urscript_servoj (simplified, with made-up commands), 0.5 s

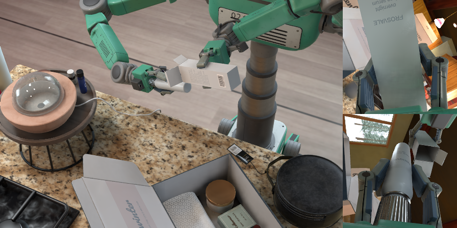R joints 70 59 98 111 41 -33 -52, 515 -148 242, 28 89 37, -12 -36 93, 33. L joints 140 -2 56 109 -144 -90 20, 567 -6 380, 98 8 17, -14 -33 93, 52. Torso joints 333. Camera 1538 407 1386, -59 -32 -74, -44 90 -3
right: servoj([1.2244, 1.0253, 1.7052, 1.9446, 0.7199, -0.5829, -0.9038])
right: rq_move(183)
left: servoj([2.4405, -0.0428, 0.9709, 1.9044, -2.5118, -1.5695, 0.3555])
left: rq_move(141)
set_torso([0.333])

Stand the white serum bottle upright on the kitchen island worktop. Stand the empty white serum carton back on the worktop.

right: servoj([1.7216, 1.0742, 1.2988, 1.9849, 0.3484, -0.3933, -0.3845])
right: rq_move(195)
left: servoj([2.3200, -0.0151, 1.0931, 1.8535, -2.4574, -1.6424, 0.6055])
left: rq_move(147)
